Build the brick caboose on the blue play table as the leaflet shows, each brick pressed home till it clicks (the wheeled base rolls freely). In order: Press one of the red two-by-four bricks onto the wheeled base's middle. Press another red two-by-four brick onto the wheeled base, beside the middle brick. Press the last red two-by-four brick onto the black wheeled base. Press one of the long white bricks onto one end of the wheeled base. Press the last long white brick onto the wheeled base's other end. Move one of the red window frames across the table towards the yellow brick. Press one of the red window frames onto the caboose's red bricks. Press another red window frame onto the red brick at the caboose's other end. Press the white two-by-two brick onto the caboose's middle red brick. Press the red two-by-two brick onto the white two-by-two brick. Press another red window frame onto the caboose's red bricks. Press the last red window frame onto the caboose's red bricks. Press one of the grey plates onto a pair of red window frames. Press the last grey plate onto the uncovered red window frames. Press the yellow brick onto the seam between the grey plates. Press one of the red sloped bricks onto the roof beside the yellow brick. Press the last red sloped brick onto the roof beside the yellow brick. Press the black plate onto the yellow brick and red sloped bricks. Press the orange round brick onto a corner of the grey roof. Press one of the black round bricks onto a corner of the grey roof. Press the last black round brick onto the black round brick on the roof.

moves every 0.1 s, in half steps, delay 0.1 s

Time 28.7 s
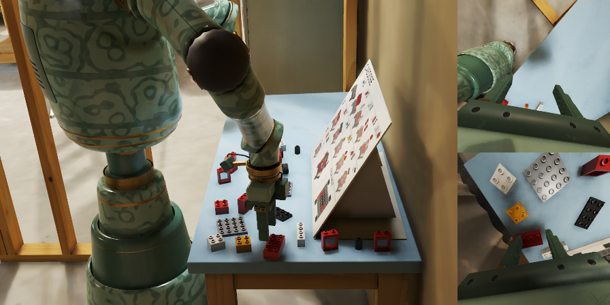C525 R508667504500600500530500595071e491559457 L490641665500600500592500539083e424597692

R512504478
R508506486
hold
hold
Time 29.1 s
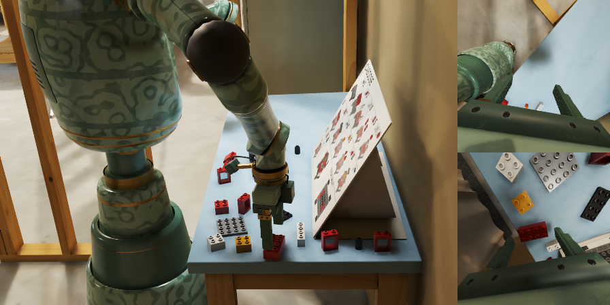C525 R510668500500600500530500595082e492557457 L490641664500600500592500539083e424597692

hold
R500508500
R500516500
R500524500
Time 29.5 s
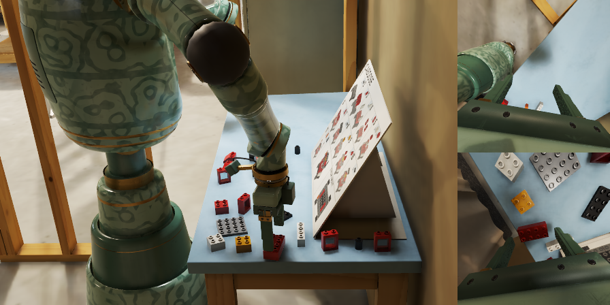C525 R510669500500600500530500595082e491559457 L490641665500600500592500539083e424597692

R500526500
R498522501
R497514499
R500508500
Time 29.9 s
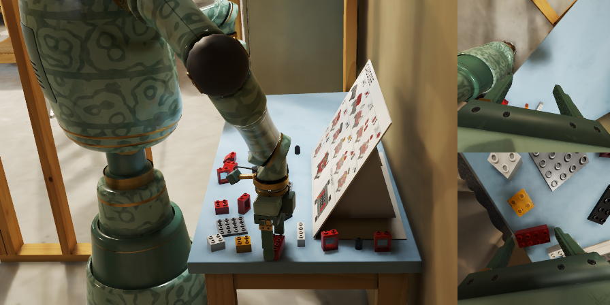C525 R510674500500600500530500595082e491563458 L490641664500600500592500539083e424597692

R500504500
hold
hold
R500498500500500500460
R500498500500500500460
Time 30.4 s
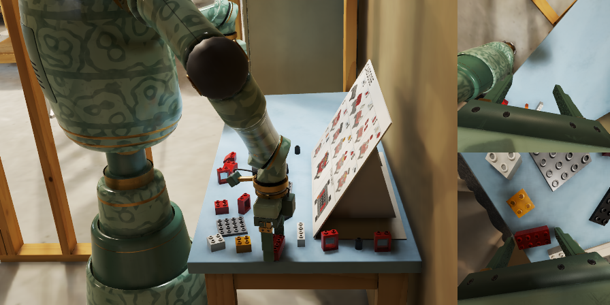C525 R510675500500600500530500595082e491564459 L490641665500600500592500539083e424597692

R500500500499500498460
R500500500500500500490
R500500500500500500490
R500500500500500500490
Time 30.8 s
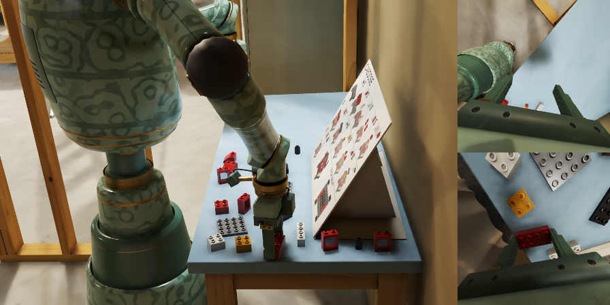C525 R510674500500600500530500595063e491564459 L490641665500600500592500539083e424597692

hold
hold
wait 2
R500482500
R499460506500502500500
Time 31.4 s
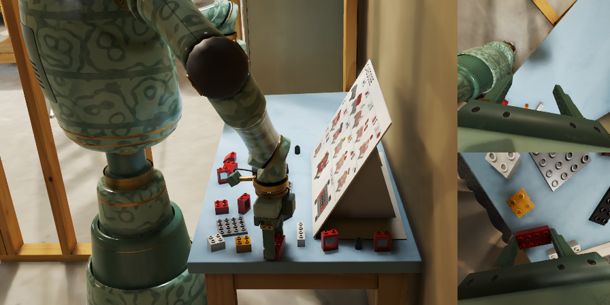C525 R510674500500600500530500595063e491563458 L490641665500600500592500539083e424597692

R499436529500510500500
R500424557498518501500
R501432584498526501500
R501452606501534502500
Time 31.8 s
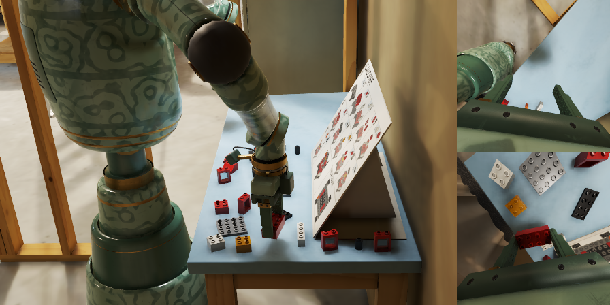C525 R510660508500600499539501592063e493559458 L490641665500600500592500539083e424597692

R502476615501538502500
R502492619500538500500
R501498618500536500500
R503498617500536500500
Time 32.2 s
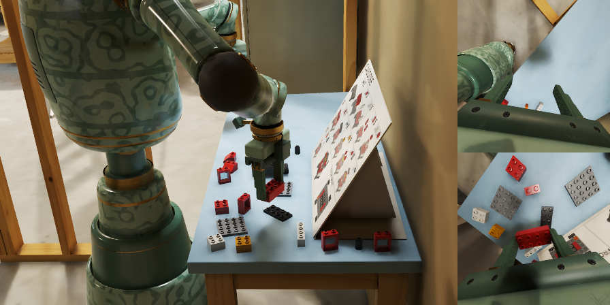C525 R511656533500600500563500578063e496580469 L490641664500600500592500539083e424597692

R502498615500538500500
R502498615502538499500
R502500615502538499500
R502500615500538500500
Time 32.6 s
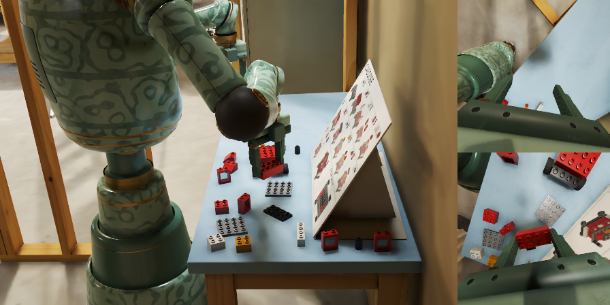C525 R511656558500600500582500558063e500597490 L490641665500600500592500539083e424597692

R500498616500538500500e512550616
R503498617502538499500e507540616
R502498615502536499500e504528616
R501498613500536500500
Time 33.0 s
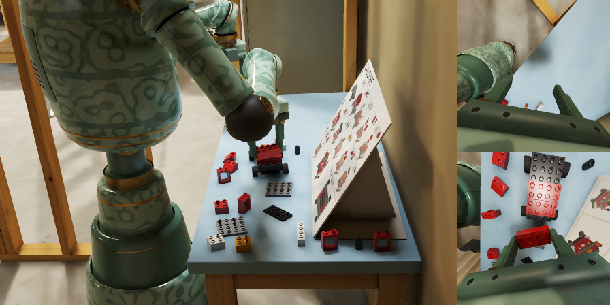C525 R512656583500600499594500533063e503605515 L490641665500600500592500539083e424597692

R500498609500536500500
R502502596502532499500
R502514567502522499500
R502526537502512499500
